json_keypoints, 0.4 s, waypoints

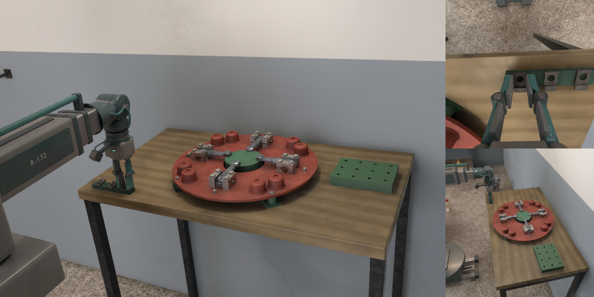R 554 37 849, -5 0 -100, 0 100 0, 20. Camera -374 -805 1468, 80 44 -41, 44 -89 -9
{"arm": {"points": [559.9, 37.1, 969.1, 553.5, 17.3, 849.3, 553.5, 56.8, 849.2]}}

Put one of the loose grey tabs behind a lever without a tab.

{"arm": {"points": [563.7, -6.0, 1025.1, 557.4, -21.0, 905.3, 557.4, 8.7, 905.3]}}
